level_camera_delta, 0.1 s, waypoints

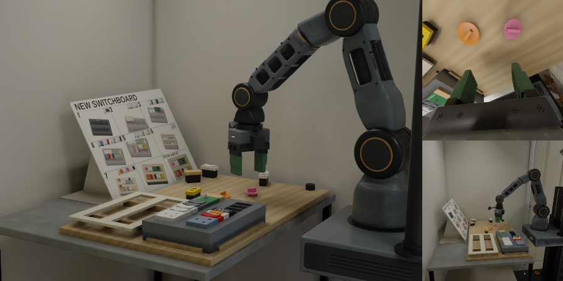R 100 397 1769, 0 100 -1, 85 1 53, 63. Base. Camera 504, 0 18 98, 100 -1 0

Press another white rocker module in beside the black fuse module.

R509500533501484500500 B500500500
